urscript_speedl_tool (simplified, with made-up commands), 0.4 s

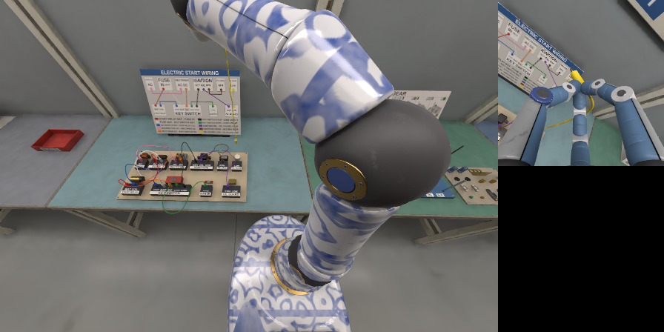R -112 155 582, -13 38 92, 98 -8 17, 0, tips 0 -8 147, 7 4 144, -8 2 144. Base. Head 0 55. Camera 770, 0 82 57, 100 0 0

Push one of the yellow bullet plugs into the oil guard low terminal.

speedl(in_tool([-0.014, 0.271, 0.095, -0.20, -0.01, 0.08]), a=5)
rq_move(255)
set_thumb([0.000, 0.000, 0.000])
set_index([0.000, 0.000, 0.000])
set_middle([0.000, 0.000, 0.000])
set_base([0.000, 0.000, 0.000])
set_head([0.00, 0.00])
